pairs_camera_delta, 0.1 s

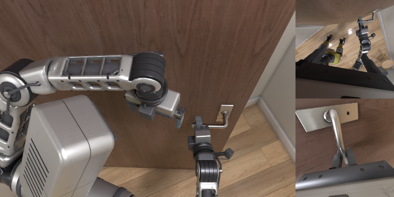R 178 84 1027, 0 -64 77, 10 77 63, 16. L 20 41 724, 9 43 90, 91 32 -25, 110. Camera 1988, -9 -43 -90

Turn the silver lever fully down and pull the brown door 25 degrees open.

R: position x=+0 y=+0 z=+0 rotation rx=+0.3 ry=-1.6 rz=+1.2 grip=+25 | L: position x=+0 y=+0 z=+0
